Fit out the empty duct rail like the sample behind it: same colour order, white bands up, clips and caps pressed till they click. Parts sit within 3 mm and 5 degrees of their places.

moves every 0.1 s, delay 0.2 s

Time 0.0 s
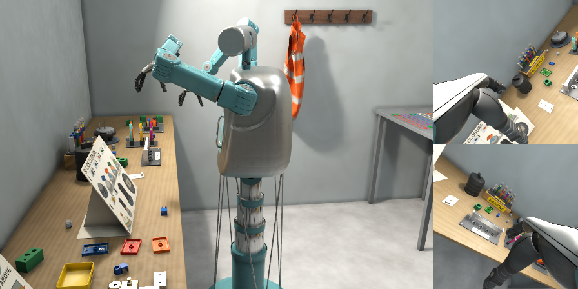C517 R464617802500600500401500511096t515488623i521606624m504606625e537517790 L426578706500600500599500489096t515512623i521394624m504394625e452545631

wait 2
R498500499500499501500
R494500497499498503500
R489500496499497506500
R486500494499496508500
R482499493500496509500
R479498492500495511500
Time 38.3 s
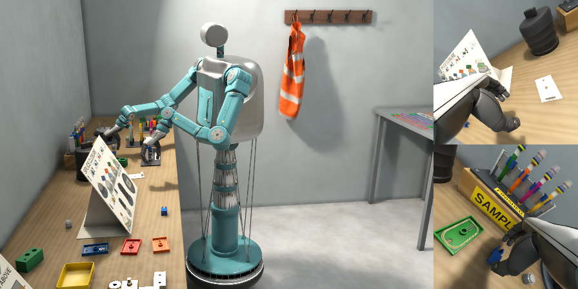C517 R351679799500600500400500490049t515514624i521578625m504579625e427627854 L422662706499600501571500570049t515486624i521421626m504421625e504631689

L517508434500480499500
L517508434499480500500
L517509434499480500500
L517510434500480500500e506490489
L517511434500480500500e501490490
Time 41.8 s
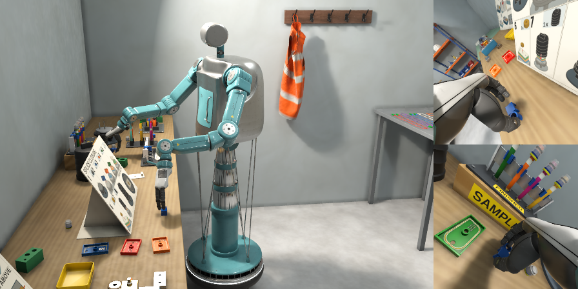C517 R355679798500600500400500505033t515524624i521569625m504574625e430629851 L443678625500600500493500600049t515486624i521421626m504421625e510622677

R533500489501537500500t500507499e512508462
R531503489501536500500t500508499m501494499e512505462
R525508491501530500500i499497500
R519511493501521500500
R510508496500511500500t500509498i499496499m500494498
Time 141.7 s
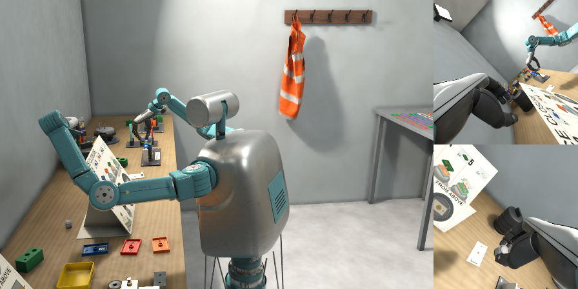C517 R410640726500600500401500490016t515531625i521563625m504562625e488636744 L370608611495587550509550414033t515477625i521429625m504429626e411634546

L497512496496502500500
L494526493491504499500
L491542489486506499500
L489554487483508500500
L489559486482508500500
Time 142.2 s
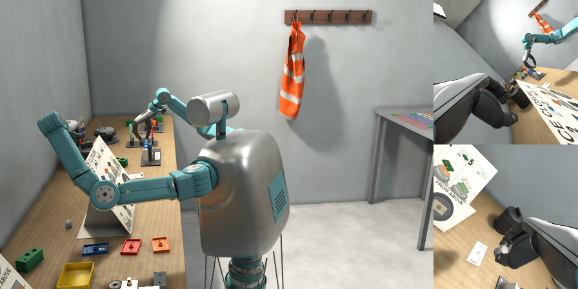C517 R410640726500600500401500490016t515531625i521563625m504562625e488636744 L369614609497590544507544411033t515477625i521429625m504429626e411634546

L490560487483507500500
L491561488485507500500
L492562489486506501500
L493562491488505501500
L494559492490504501500e505517495
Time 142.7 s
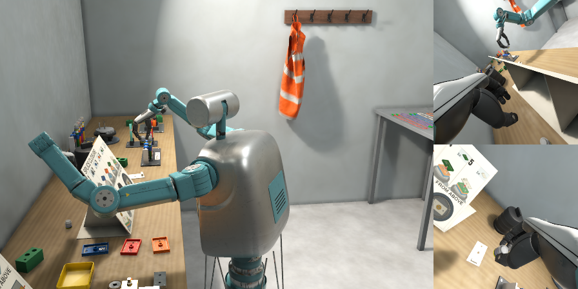C517 R410640726500600500401500490016t515531625i521563625m504562625e488636744 L363645601501599516494516401033t515477625i521429625m504429626e411641546

L496549495494503501500
L498536498497501501500
L500522499
L500512500
L500506500
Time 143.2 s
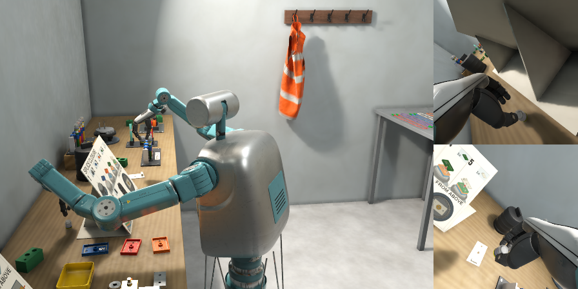C517 R410640726500600500401500490016t515531625i521563625m504562625e488636744 L360674597500600501487501401033t515477625i521429625m504429626e413650545

L500503500
hold
Rt500511497 L500500500
hold
hold
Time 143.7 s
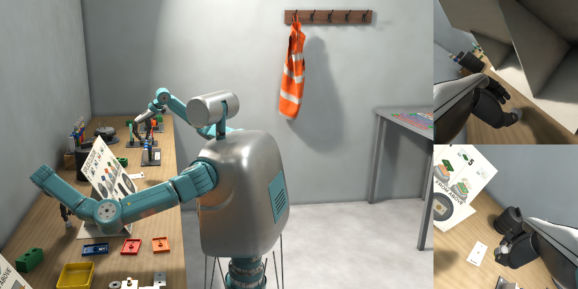C517 R410640726500600500401500490016t515531625i521563625m504562625e488636744 L360677597500600500487500401033t515477625i521429625m504429626e414651544

L497501498
L494503496
L495504497
L498505499
L500507500
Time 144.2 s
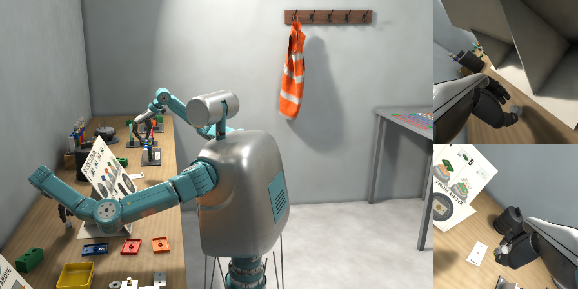C517 R410640726500600500401500490016t514531625i521563625m504562625e488636744 L359678596500600501488501401033t515477625i521429625m504429626e413651545

L501510500
L500511500
L500510500t500495500i500503500m500503500
Rt502511497 L500507500t500493500i500505500m500506500
L500504500t500493500
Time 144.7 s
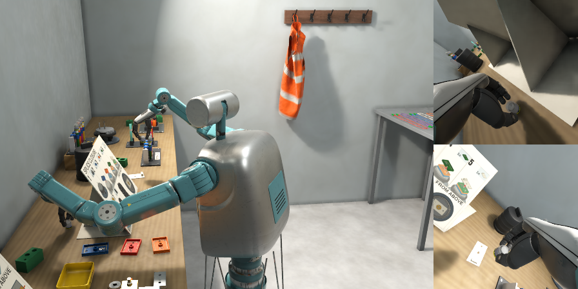C517 R410640726500600500401500490016t514531625i521563625m504562625e488636744 L359683596500600500487500401033t515477625i521429625m504429626e414653545

Lt500494500i500505500m500506500
Lt500495500i500505500m500506500
Lt500500499i501500500m500506500
Li500499500m500506500
Lt501494498i500504499m500501499
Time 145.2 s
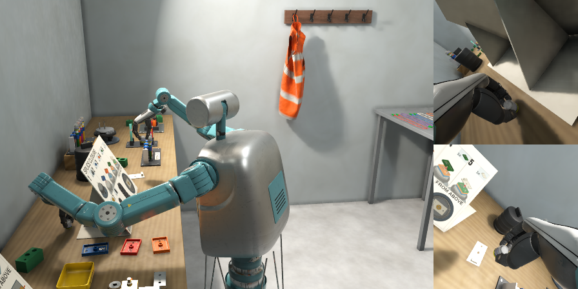C517 R410640726500600500401500490016t515531625i521563625m504562625e488636744 L359684596500600501487501401019t515470625i521435626m504438626e414654544

Lt501489498i499507499m500501499
R499499498 L500498499t500492499i500505499m500499499
R496498488500498500500 L499487497t500492499m501502499
R493496475500496500500 L497472494500499500500i500505498
R488494460500494500500 L492457486500496500500t501491498
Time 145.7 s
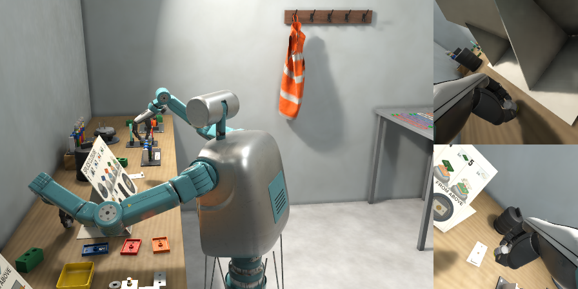C517 R410640725500600500401500489016t515531625i521563625m504562625e488636744 L359683595500600500487500401017t515469625i521435626m504438626e414654544

R485495451500492500500 L488446479500492500500i499506499
R487502457500493500500 L488440481500490500500i499506499
R491507471500495500500 L492437490500489500500
R496506486 L498437506499488500500t501490497i500507498m500504498
L504439519499488500500e497468512
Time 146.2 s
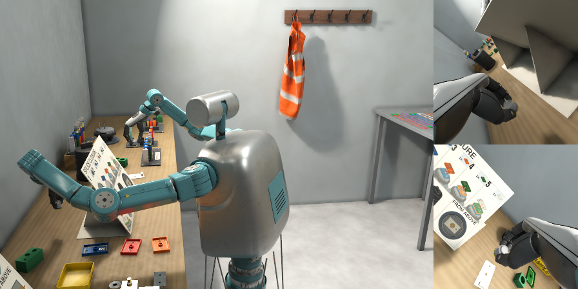C517 R404639704501600501402501478016t515531625i521563625m504562625e478634736 L354657587500600501499501400017t515469625i521435626m504438626e411641545

L510445531500489500500
L515451540500490500500i499507498
L517459546500491500500t501489497
L519463550500491500500
L521467553500492500500
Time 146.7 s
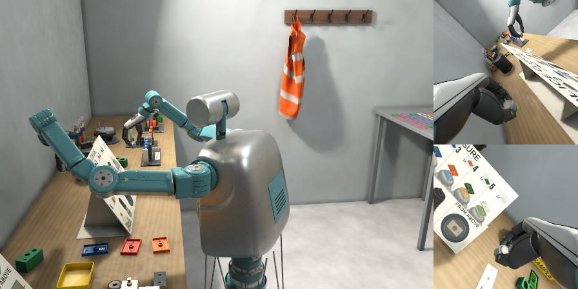C517 R403640702501600500403501477016t515531625i521563625m504562625e477635735 L359627602500600500520500402017t515469625i522436626m504439625e409625553

L522470555500493500500
L522474556501494500500
L522478554501494500500
L519486545500495500500
L514494533500497501500
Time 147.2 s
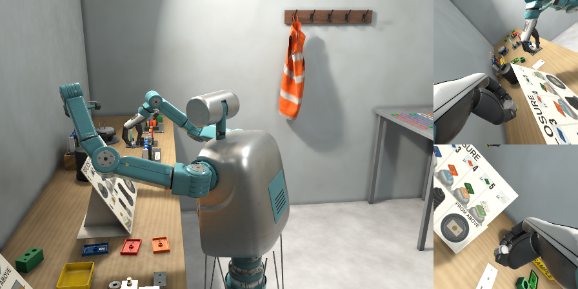C517 R403640702501600500403501477016t515531625i521563625m504562625e477635735 L370611631500600500533500406017t515469625i521436626m504439625e408615571

L507499518
hold
hold
hold
B500499500
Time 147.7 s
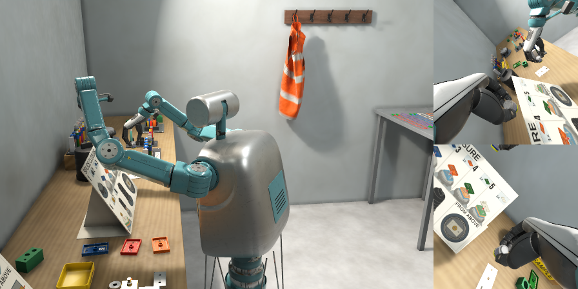C517 R403640702501600500403501477016t515531625i521563625m504562625e477635735 L375608643500600500537500407017t515469625i521436626m504439625e409612580

B504493497
B512482492
B520470486
R499502504499500500500 B525460481
B528453479
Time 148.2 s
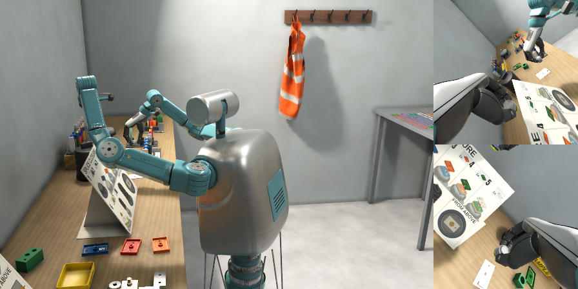C517 R404640710500600501402501478016t515531625i521563625m504562625e478635740 L375608651500600501535501406017t515469625i521436626m504439625e408612585

B530451479
B529454479
B525460481
B519469486
B512480491
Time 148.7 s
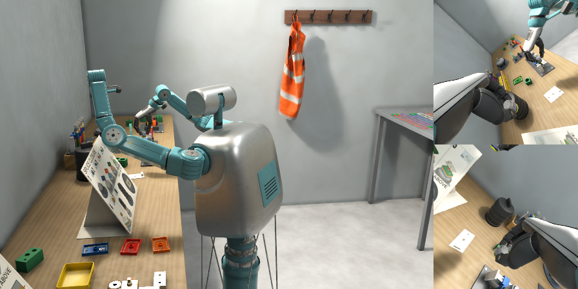C517 R408640751500600500401500486016t515531625i521563625m504562625e484635772 L374608694500600500527500404017t515469625i521436626m504439625e403612624

B506492496
B506494497
B512485493
B521472487
Rt503512496i500493498m500496498 B529462482
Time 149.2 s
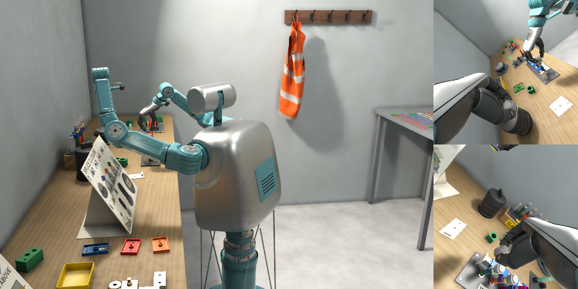C517 R410640763500600500401500489016t515531625i521563625m504562625e487635786 L375608708500600501525501403017t515469625i521436626m504439625e401612641

B534456479
B535455478
B534457479
Rt501511497 B530461482
B524469486
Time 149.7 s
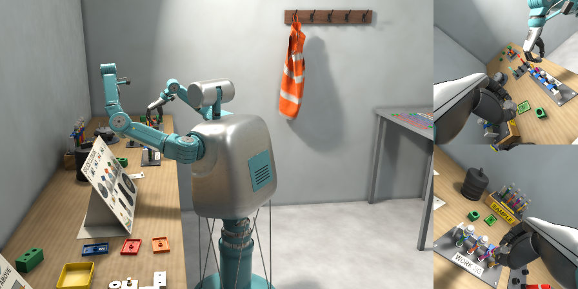C517 R415640800500600500400500497016t516531624i522563625m504562625e494635814 L376608748500600500517500402017t515469625i521436626m504439625e398612675

B515480490
B506492495
hold
hold
hold
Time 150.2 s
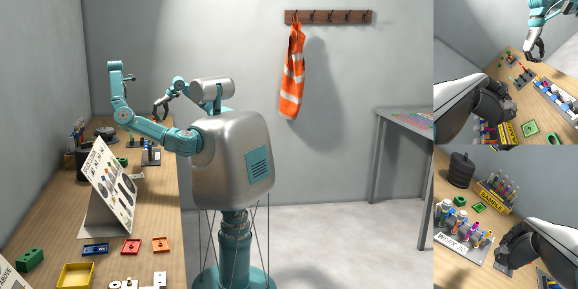C517 R420640820500600500400500501016t516531624i522563625m504562625e499635834 L378608770500600500513500401017t515469625i521436626m504439625e396612700

hold
hold
Rt500511497
hold
hold
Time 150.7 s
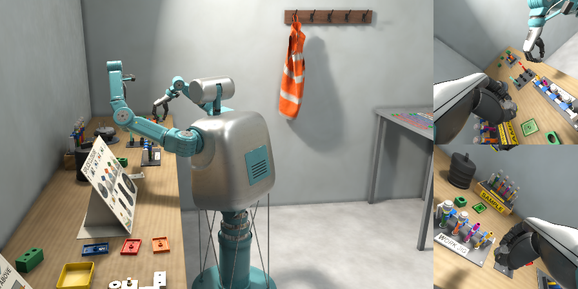C517 R419640819500600500400500500016t516531624i522563625m504562625e499635834 L378608769500600500513500401017t515469625i521436626m504439625e396612699

R493500489500502500500
R485500476500504500500
R477502462500506500500
R473504456500507500500
R477509462500506501500
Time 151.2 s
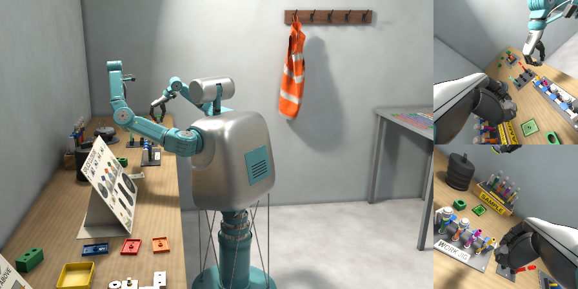C517 R415640813501600500400501505016t515531624i522563625m504562625e496634832 L378608769500600500513500401017t515469625i521436626m504439625e396612700

R485513474500505501500
R493513487 Lt502489497i500508497m500502499
R497509496
R499505499
R500503500
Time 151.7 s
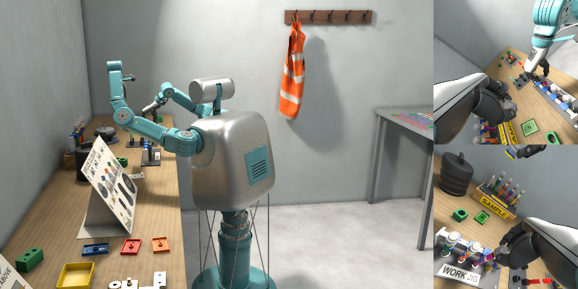C517 R406645798500600500401500513016t515531624i522563625m504562625e486635823 L378608769500600500513500401017t515469625i522436625m504438625e396612700

hold
hold
hold
R502501500500500502500
R503503500499500503500
R503506500
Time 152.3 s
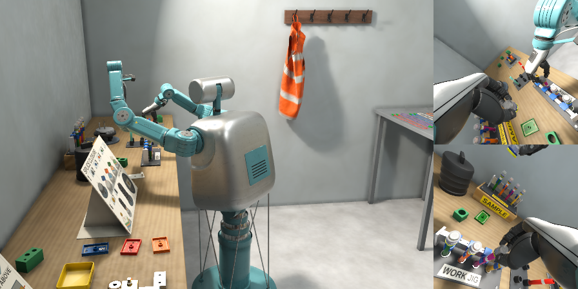C517 R406647798500600500401500513016t515531624i522563625m504562625e486636823 L378608769500600500513500401017t515469625i522436625m504438625e396612699

R501509501
R500513500
R500515500
R500513500
R500510500
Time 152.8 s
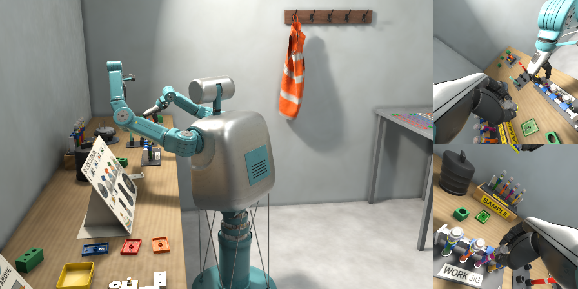C517 R407651798497600499401497513016t515531624i522563625m504562625e488640825 L378608769500600500513500401017t515469625i522436625m504438625e396612699

hold
hold
hold
R500501500t501521493i498486495m501493497
R500502500t504535485i498477491m501488495
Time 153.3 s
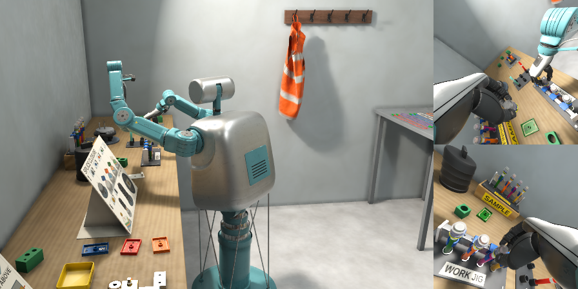C517 R407655798497600499401497513016t515531624i522563625m504562625e489643825 L378608769500600500513500401017t515469625i522436625m504438625e396612699

R500505500t506542478i498471487m501485493
R500508500
R500511501
R500514501t506541478
R500516501
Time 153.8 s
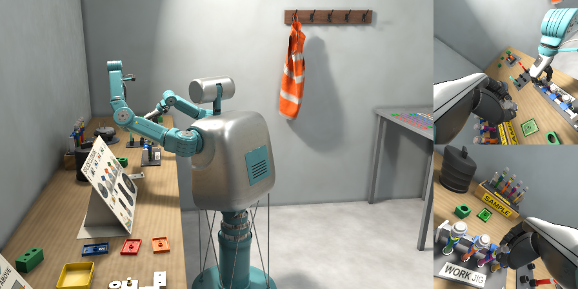C517 R407655798496600499401496513014t514533624i521563625m504562625e489643825 L378608769500600500513500401017t515469625i522436625m504438625e396612699

R500516501
hold
hold
R500510502
R501504502
R500499501
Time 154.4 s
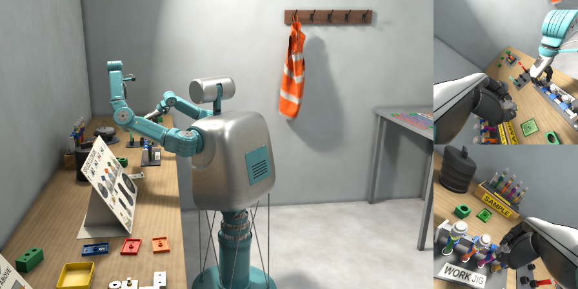C517 R407656798495600499401495513014t514533624i521563625m504562625e489644825 L378608768500600500513500401017t515469625i522436625m504438625e396612699

R500496500
R500496500
hold
hold
hold
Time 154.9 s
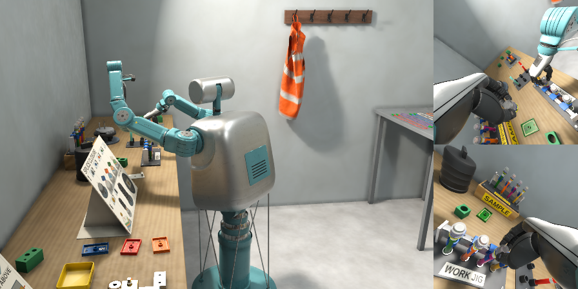C517 R407654798497600499401497513014t514533624i521563625m504562625e488643825 L378608769500600500513500401017t515469625i522436625m504438625e396612700

R500498500
hold
R500498500
hold
hold
hold
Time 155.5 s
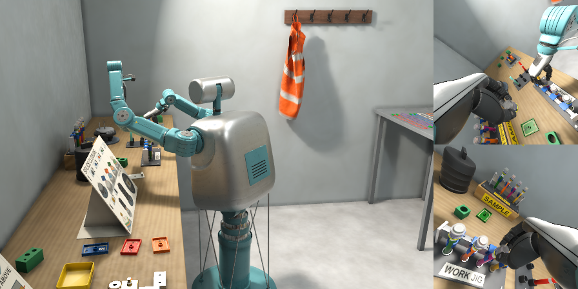C517 R407653798497600499401497513014t514533624i521563625m504562625e488642825 L378608769500600500513500401017t515469625i522436625m504438625e396612700

R500504500t503523492i499484495m500492497
R500508500t499500500i500499500m500499500
Rt500499500i500501500m500501500
R500501501t500499500i500502500m500502500
R500499501t500499500i500502500m500502500e502496502
R500496501t500498500i500502500m500503500
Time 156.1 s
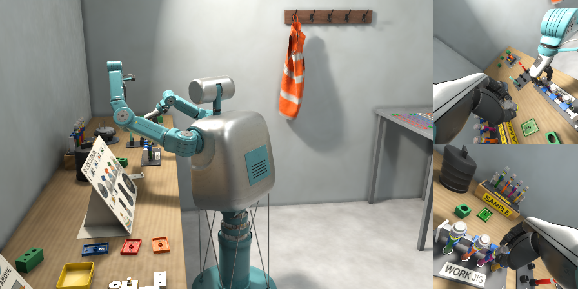C517 R407655798497600499401497513018t514531625i521565626m504563625e489643825 L378608769500600500513500401017t515469625i522436625m504438625e396612699

R501485500t501491499i500508499m501509499
R503475501m500507500 L501501502500499500500
R515473509500498500500t501495500i500504500m500503500 L507508511500496500500
R530478518500495500500i500499500 L515517524500492500500
R545483527500493499500m500499500 L524526538500487500500
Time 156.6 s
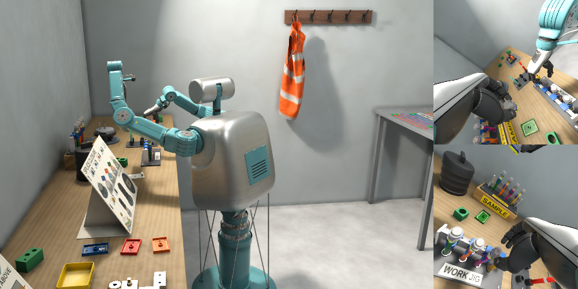C517 R408648799497600499401497512034t515523624i522573625m504572625e488639825 L378609769500600500515500401017t515469625i522436625m504438625e396612700

R553486531500492499500 L530534547500484500500t503489497i499508498
R556489533501492499500 L532537551500482500500e511513527
R557493533501492498500 L532538551500482500500e514507527
R557497533500492498500 L531540549500483500500e518508531
R555501532500492498500 L529541545501484500500e520512532
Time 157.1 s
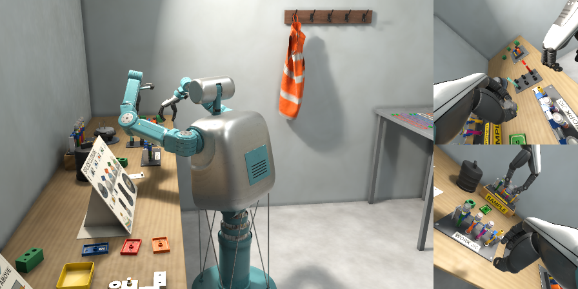C517 R434639814498600500400498499033t515523624i521571625m504571625e506639837 L392625792500600500541500409017t516469625i522435625m504439625e399619710

R544507526500493498500 L523537535501487500500
R530511517500495499500 L515531523501491500500
R514508508 L506521511
R505503503 L501512503500499500500
L500506500
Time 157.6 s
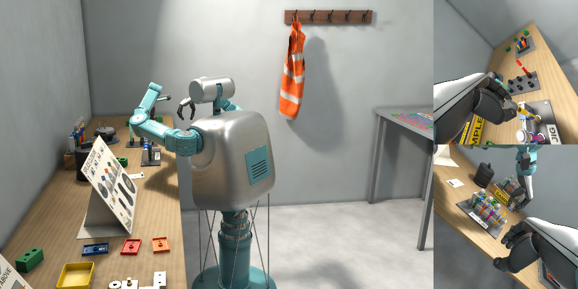C517 R457642827499600500401499488033t515523624i521571625m504571625e530643844 L405644811500600500561500420017t516469625i522435625m504439625e409625724

L500503500
Lt500489497
hold
hold
L500502498501500499500
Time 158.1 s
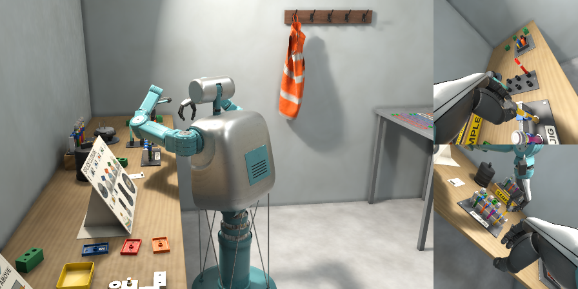C517 R457642827500600500401500488033t515523624i521571625m504571625e531643844 L405647811500600500561500421017t516468625i522435625m504438625e409627725

L501505497502500499500
L500508497
L500509499
L500513500
L500515500
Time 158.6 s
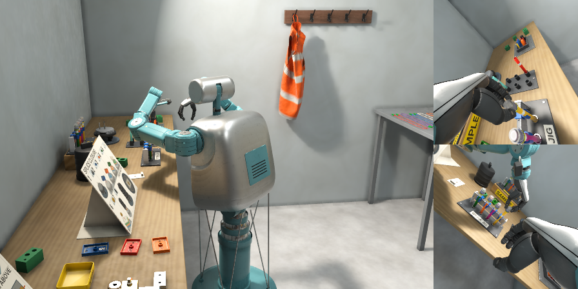C517 R457642827500600500401500488033t515523624i521571625m504571625e531643844 L405649810501600502561501421017t515468625i522435625m504438625e407629723

L500513500
L500509500
L500505500
hold
hold
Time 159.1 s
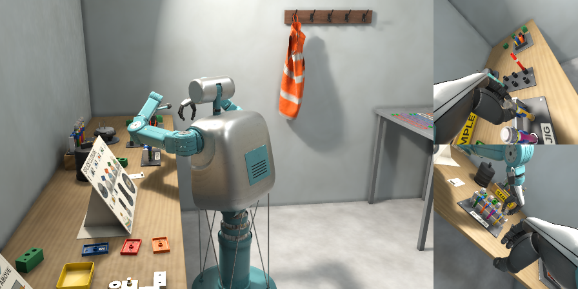C517 R457642827500600500401500488033t515523624i521571625m504571625e531643844 L405655810501600502561501421016t515468625i522435625m504438625e406633722

Lt503479493i499515495m500506498
L500503500t505466485i498524491m500511496
L500506500t506458477i498529486m501514494
L500509500i498529486
L500512500
L499515500
L499517500i498528487m501515493
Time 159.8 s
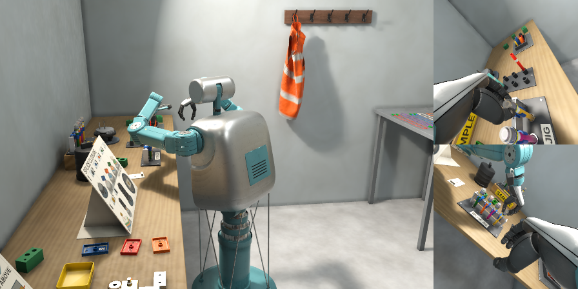C517 R457642827500600500401500488033t515523624i521571625m504571625e531643844 L405655810500600503561502421014t515466624i522436625m504439625e406634722

L499518500
hold
L500517499
hold
hold
L499511500
